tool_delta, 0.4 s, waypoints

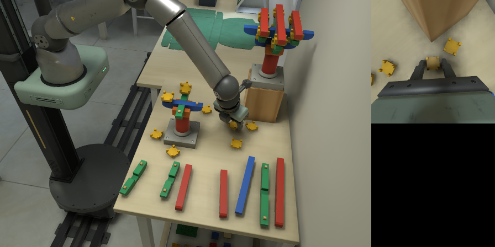R 181 749 765, 25 93 28, 73 0 -68, 44. Base. Camera 1524, 1 70 71, 100 -1 0

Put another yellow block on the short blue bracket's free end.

R500500508500500500500
